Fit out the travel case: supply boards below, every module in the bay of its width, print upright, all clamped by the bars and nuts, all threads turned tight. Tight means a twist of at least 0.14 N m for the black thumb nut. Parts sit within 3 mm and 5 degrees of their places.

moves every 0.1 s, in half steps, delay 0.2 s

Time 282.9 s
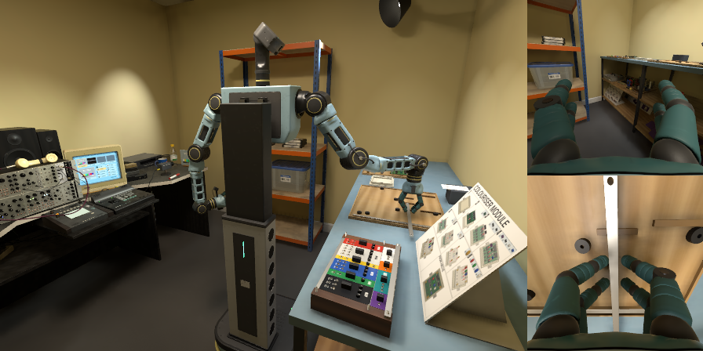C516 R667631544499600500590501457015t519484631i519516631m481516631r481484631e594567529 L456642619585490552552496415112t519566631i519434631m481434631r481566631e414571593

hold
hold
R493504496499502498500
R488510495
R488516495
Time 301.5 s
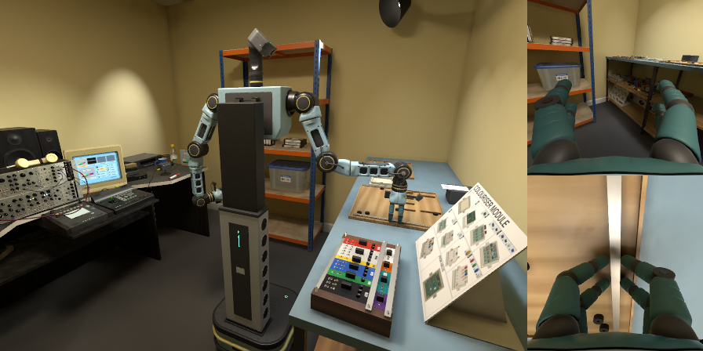C516 R642635525500600500455500411015t519484631i519515631m481515631r481484631e569574546 L449642644585490551551496414112t519566631i519434631m481434631r481566631e407571618

Rm500501500
Rm500501500
Ri500502500
Rm500501500
Rt500505500i500496500m500495500r500504500
hold
Rr500504500
Rt500501500i500499500m500498500r500501500
Rt500510496i500485494m500484493r500515494
Rt500520490i500472484m500471483r500528484
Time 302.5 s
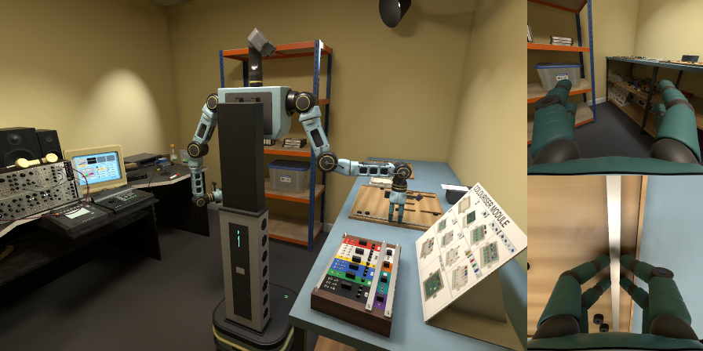C516 R642635525500600501455500411009t519487631i519512631m481512631r481488631e570574546 L449642644585490551551496414112t519566631i519434631m481434631r481566631e407571618

Rt500526485i500464476m500463475r500536476
hold
R498506501t500518490i500473482m500472482r500526483
R498502501t500517490i500474482m500473481r500526482
R498498501i500473481m500472480r500527481
R498492501
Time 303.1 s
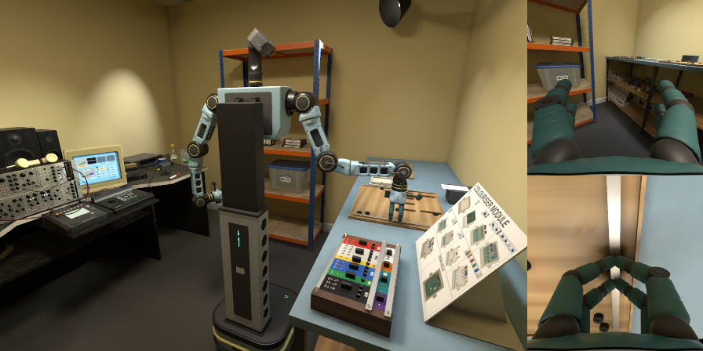C516 R642635525500600500455500410000t519494628i519506628m481506628r481494628e570574546 L449642644585490551551496414112t519566631i519434631m481434631r481566631e407571618

R498484501
R498472501
R501468502500494500500
R502470501500484500500
R507476502500472500500
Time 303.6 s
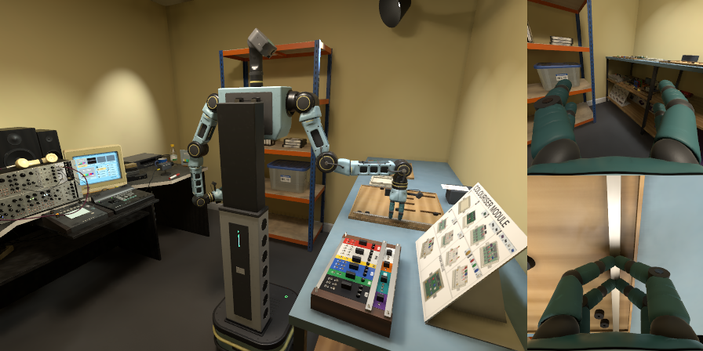C516 R642631525500600500457500410000t519493628i519506628m481506629r481494628e569574546 L449642644585490551551496414112t519566631i519434631m481434631r481566631e407571618

R508482500500464500500
R511486501500458500500
R511490501500456500500
R511492501500454500500
R513494501500454500500
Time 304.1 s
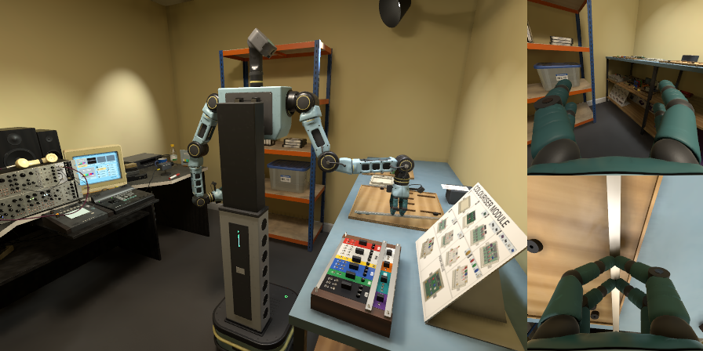C516 R644628525500600500480500402000t519493628i519506628m481507629r481494628e570573543 L449642644585490551551496414112t519566631i519434631m481434631r481566631e407571618

R513496503502454499500
R515496502500454500500
R515496502500456500500
R515498502500456500500
R515498502501456498500t500518489i500472480m500471479r500528480
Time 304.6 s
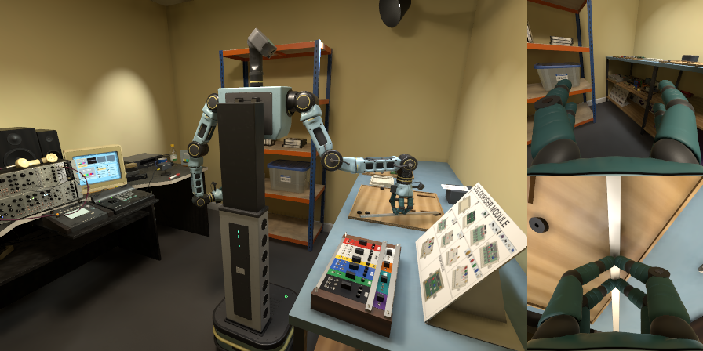C516 R648627526499600500514500401000t519493628i519507629m481507629r481494628e573571539 L449642644585490551551496414112t519566631i519434631m481434631r481566631e407571618

R515498500502454499500e510486476
R515496502502454499500
R515498502500454500500
R517498501499454498500
R518500503499454498500
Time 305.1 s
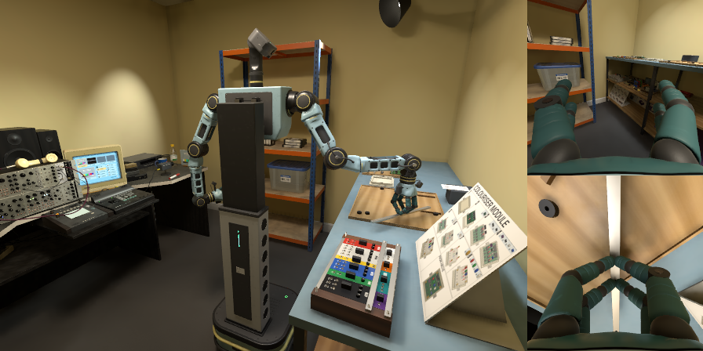C516 R651627526499600500549501413000t519493628i519507629m481507629r481493629e576568535 L449642644585490551551496414112t519566631i519434631m481434631r481566631e407571618

R518500503499454498500
R518502503500454500500
R518502503500454500500
R520502505500456500500
R518504505500458500500
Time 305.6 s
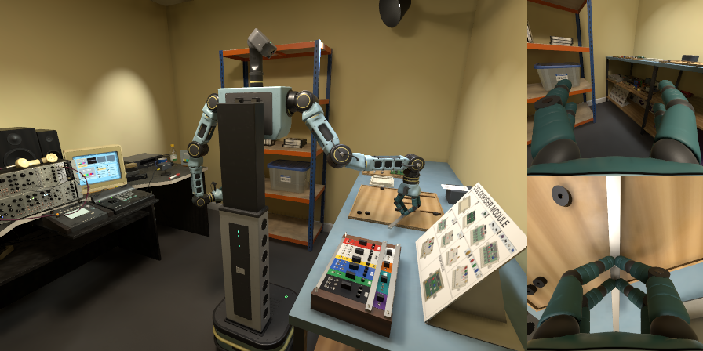C516 R656628527500600500576500435000t518493628i519507629m481507629r481493629e580565533 L449642644585490551551496414112t519566631i519434631m481434631r481566631e407571618

R516506504502462499500
R513510503502468499500
R509514502500478500500
R505512503499486498500
R501508502
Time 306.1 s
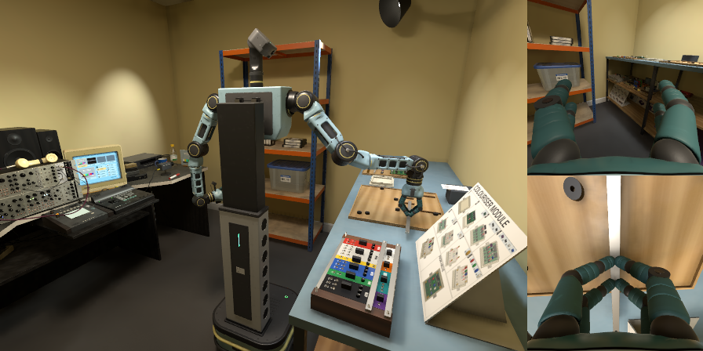C516 R659630527499600500589501454000t519493628i519507629m481507629r481493629e584562533 L449642644585490551551496414112t519566631i519434631m481434631r481566631e407571618

hold
hold
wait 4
R496498499
hold
hold
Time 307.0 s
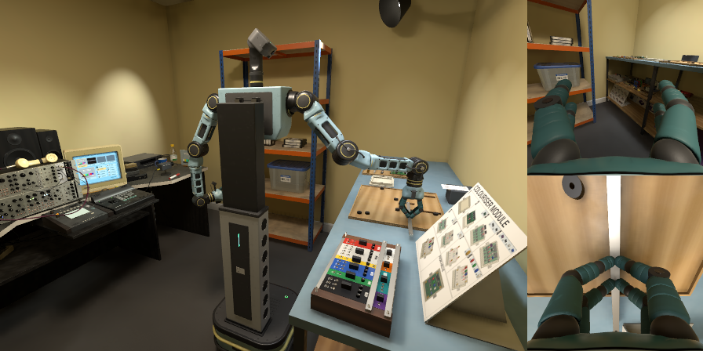C516 R659631527500600500590500457000t519493628i519507629m481507629r481493629e584562533 L449642644585490551551496414112t519566631i519434631m481434631r481566631e407571618

hold
hold
R498500501
hold
hold
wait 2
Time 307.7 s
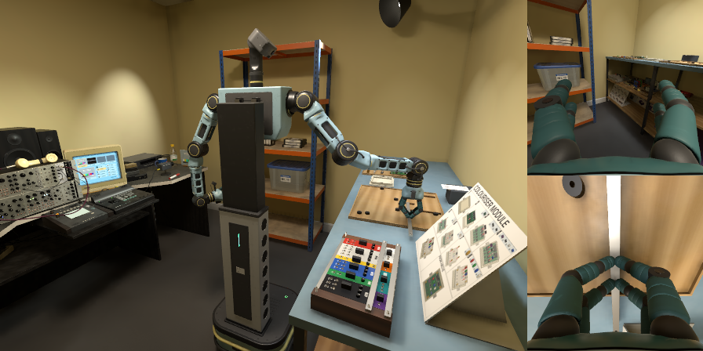C516 R659631527500600500590500457000t519493628i519507629m481507629r481493629e584562533 L449642644585490551551496414112t519566631i519434631m481434631r481566631e407571618

R498496501t500512493i500479487m500478486r500521487
R498494501t500501499i500495497m500494497r500505497
R499494502t500493502i500507502m500507502r500493502
R504496513t500491503i500510503m500509503r500491503
R511498526m500510503r500490503
R518498543t500496501i500505501m500505501r500495501
R526498555t500499500
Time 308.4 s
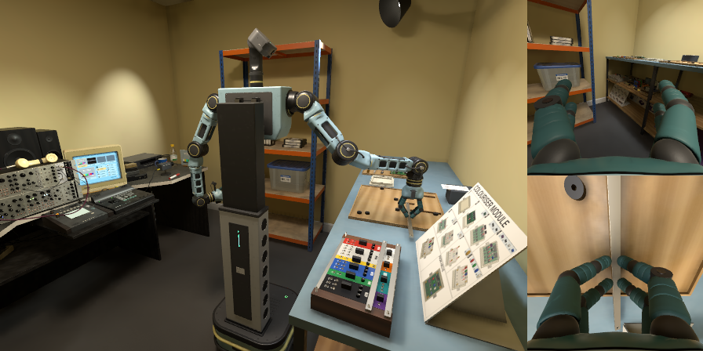C516 R660631530500600500590500457014t519485631i519515631m481515631r481485631e584562534 L449642644585490551551496414112t519566631i519434631m481434631r481566631e407571618

R528498563
R528498563
R523498554
R518498543
R509498526
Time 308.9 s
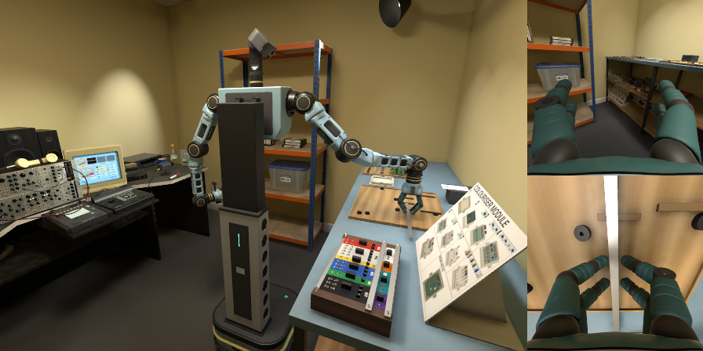C516 R665631541500600500590500457015t519484631i519515631m481515631r481484631e590560541 L449642644585490551551496414112t519566631i519434631m481434631r481566631e407571618

R503498512500502500500
hold
hold
hold
R497504503502498499500
